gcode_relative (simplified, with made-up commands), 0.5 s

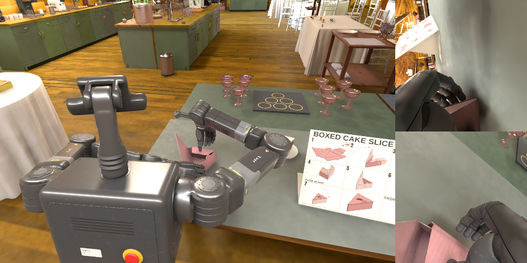R 532 -154 862, -18 4 -98, 97 -16 -18, 43, tips 14 17 125, 21 76 125, 4 75 125, -12 76 122, -28 78 109. L 400 -134 803, 73 -25 -63, 33 95 0, 46, tips 15 -14 124, 21 -75 125, 4 -75 125, -12 -75 121, -28 -81 109. Base. Camera -343 -259 1508, 83 12 -54, 12 -99 -3

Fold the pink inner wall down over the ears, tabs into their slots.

T1 G91 G1 X-3.5 Y-0.4 Z-18.0 A-0.5 B-2.0 C-0.5 S46.1
T2 G91 G1 X2.9 Y0.3 Z0.1 A0.0 B0.0 C0.0 S25.8
T2 M100 (thumb) 0.1 -4.2 0.7
T2 M100 (little) -0.2 3.5 0.0
